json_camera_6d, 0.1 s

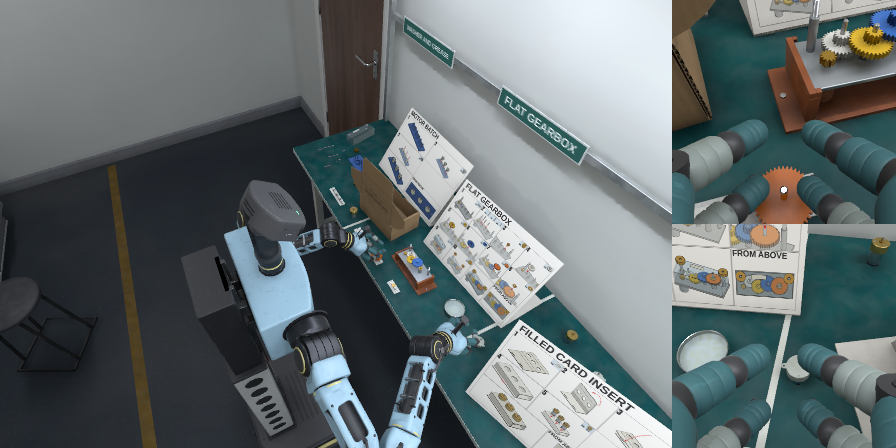R 376 315 1159, 68 1 73, 58 61 -55, 14, tips 19 -15 131, 19 15 131, -19 15 131, -19 -16 131. L 159 95 1485, 82 25 52, 17 75 -64, 18, tips 19 17 131, 19 -17 131, -19 -16 131, -19 16 131. Base. Camera 1259, -4 -64 -76
{"right": {"position": [0.376, 0.315, 1.159], "rotation": [0.451, -0.794, -0.407, 0.577, 0.608, -0.545], "gripper": 0.014, "thumb": [0.019, -0.015, 0.131], "index": [0.019, 0.015, 0.131], "middle": [-0.019, 0.015, 0.131], "ring": [-0.019, -0.016, 0.131]}, "left": {"position": [0.159, 0.095, 1.485], "rotation": [0.552, -0.608, -0.571, 0.170, 0.752, -0.637], "gripper": 0.018, "thumb": [0.019, 0.017, 0.131], "index": [0.019, -0.017, 0.131], "middle": [-0.019, -0.016, 0.131], "ring": [-0.019, 0.016, 0.131]}, "base": [0.000, 0.000, 0.000]}

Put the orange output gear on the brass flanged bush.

{"right": {"position": [0.377, 0.315, 1.159], "rotation": [0.452, -0.794, -0.407, 0.577, 0.608, -0.545], "gripper": 0.014, "thumb": [0.019, -0.015, 0.132], "index": [0.019, 0.015, 0.131], "middle": [-0.019, 0.016, 0.131], "ring": [-0.019, -0.016, 0.131]}, "left": {"position": [0.159, 0.098, 1.489], "rotation": [0.551, -0.609, -0.571, 0.170, 0.752, -0.637], "gripper": 0.015, "thumb": [0.019, 0.016, 0.130], "index": [0.019, -0.015, 0.131], "middle": [-0.019, -0.014, 0.130], "ring": [-0.019, 0.013, 0.130]}, "base": [0.000, 0.000, 0.000]}
